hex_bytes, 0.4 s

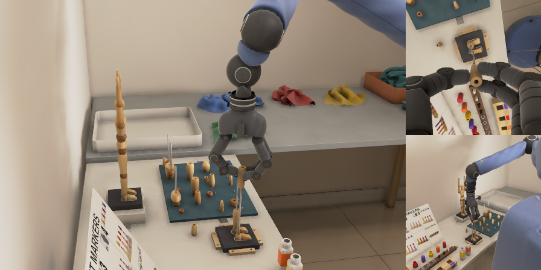R 100 518 979, 2 100 1, 99 -2 -15, 8, tips 0 -16 158, 15 14 160, -15 14 160. Camera 709, 1 39 92, 100 -2 0

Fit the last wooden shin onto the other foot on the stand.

7EE7F79C28008007FFFFF800800800800800800800800800
